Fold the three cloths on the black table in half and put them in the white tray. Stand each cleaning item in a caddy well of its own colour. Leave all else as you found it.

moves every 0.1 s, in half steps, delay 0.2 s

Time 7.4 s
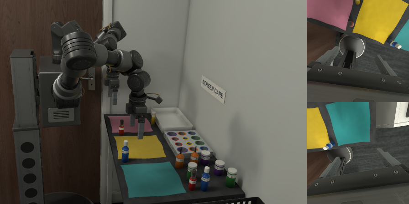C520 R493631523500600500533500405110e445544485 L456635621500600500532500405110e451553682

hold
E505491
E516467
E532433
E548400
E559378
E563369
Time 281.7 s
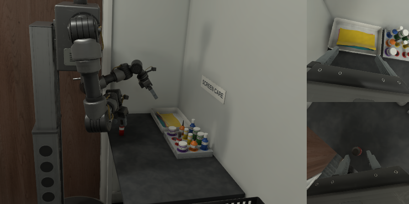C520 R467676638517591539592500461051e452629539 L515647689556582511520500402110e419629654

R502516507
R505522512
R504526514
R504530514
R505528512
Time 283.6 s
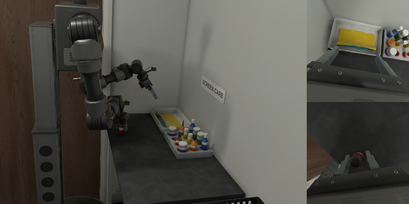C520 R469687642517591539592500461046e452629544 L515647689556582511520500402110e419629654

hold
R500500500500500500495
hold
R500500500500500500495
hold
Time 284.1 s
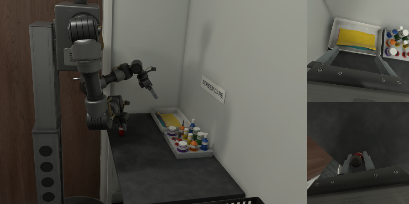C520 R469687642517591539592500461031e452629544 L515647689556582511520500402110e419629654

R500500500500500500495
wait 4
R500492500
R500482500
R500474500
R500468500
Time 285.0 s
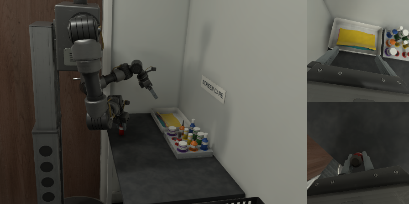C520 R469685642517591539592500461028e452629544 L515647689556582511520500402110e419629654

R505462497
R514458496500504500500
R532464491500510500500
R548476485500516500500
R563486479500520500500
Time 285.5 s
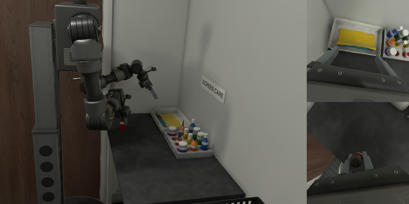C520 R471676642517590539591500459028e452629543 L515647689556582511520500402110e419629654

R572494476500522500500
R578496476500524500500
R578496476500524500500
R578494476500524500500
R578494476500524500500
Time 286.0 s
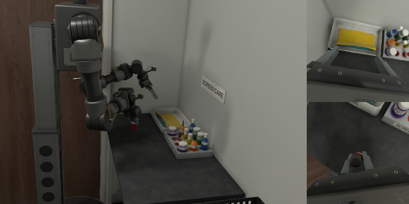C520 R489673635524591535582500442028e453629542 L515647689556582511520500402110e419629654

R580494476501526498500
R579494474501526498500
R579496474498524499500
R580496476500524500500
R579496480500524500500
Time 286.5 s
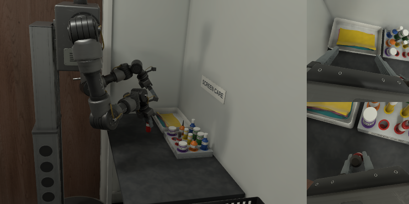C520 R511672628532591528566500425028e457628544 L515647689556582511520500402110e419629654

R579496482500522500500
R579496488500520500500e543486517
R575500494500518500500e546484522
R571500499499516498500e540482527
R562500502500512500500e533482529
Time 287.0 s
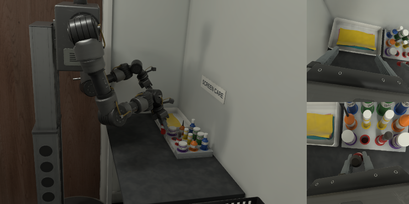C520 R532671624536591521549500413028e466625548 L514647689556582511520500402110e419629654

R553502504500510500500e530482524
R543508505500508500500e527484523
R527516502501506498500e515490513
R515522500501504498500
R502522499
